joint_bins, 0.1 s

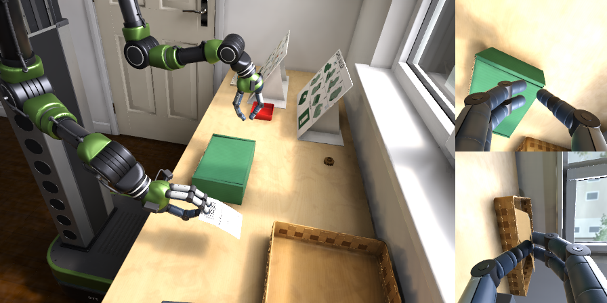R joints 25 -19 105 23 -52 -37, 519 -313 152, 98 7 -18, 18 1 98, 0, tips 0 -6 144, 12 7 146, -12 7 147. L joints -10 4 103 -12 -70 -147, 552 140 165, 3 -17 -99, 94 34 -3, 13, tips 0 16 146, 12 -14 146, -12 -14 146. Torso joints 680. Base. Camera 650 -796 698, -14 79 -60, 98 21 5

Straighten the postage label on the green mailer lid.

107 127 129 110 135 158 0 128 128 128 128 128 128 128 128 128 127 130 125 128 129 128 27 128 128 128 128 128 128 128 128 128 128 128 128 128
